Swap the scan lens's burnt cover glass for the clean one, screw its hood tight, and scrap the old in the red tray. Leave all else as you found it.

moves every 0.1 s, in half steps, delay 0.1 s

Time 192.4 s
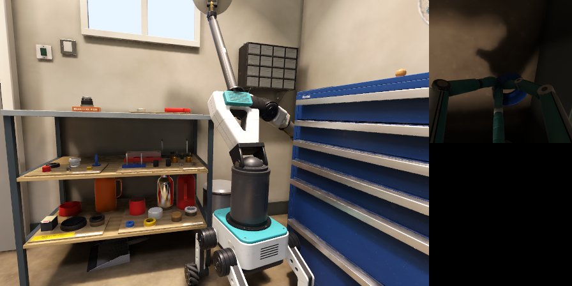C506 R675685573516599504596485478001t500487698i501504700m497497698e639527579

R423480586511520502500t500511496i482487490m517494492
R418478590511520502500t500512496i481486490m519494492
R414474591510520503500t500511497i484487491m516495493
R412470590510518505500
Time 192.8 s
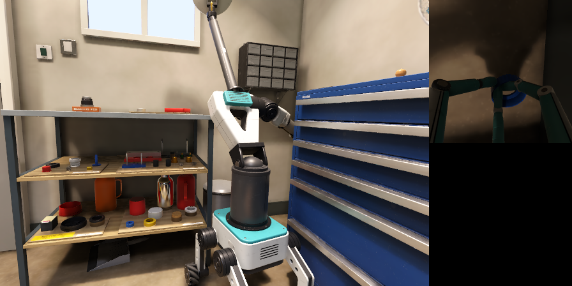C506 R664683587516598508594487467002t500487698i499505699m497497698e639522583

R409468589508518505500e488476532
R410464585508518505500e490476529
R408460585508518505500e490478529
R409456583508518505500e492476524
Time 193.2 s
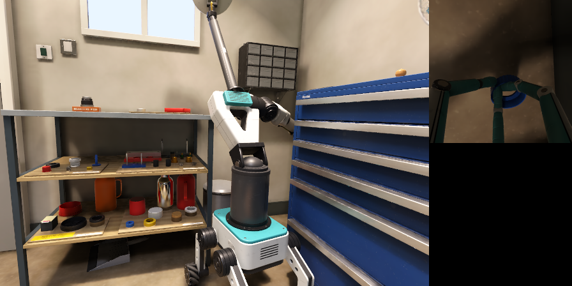C506 R650678603515598511590491457002t500487698i499505699m497497698e639517588

R410452580507516506500
R410448580507516508500
R411444576505514509500
R410440574505514509500
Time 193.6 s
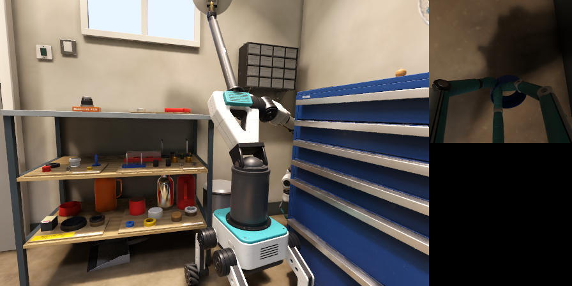C506 R636672618512598514585496448002t500487698i499505699m497497698e639512591

R409438572505512509500
R414436566503512509500
R420436562503510507500
R428438554503510507500
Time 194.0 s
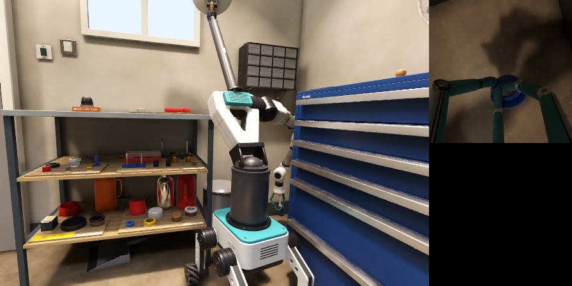C506 R621662630509598516581502442002t500487698i499505699m497497698e639507592

R436444545502508506500
R447450535502506506500
R459458528502504506500
R470470517
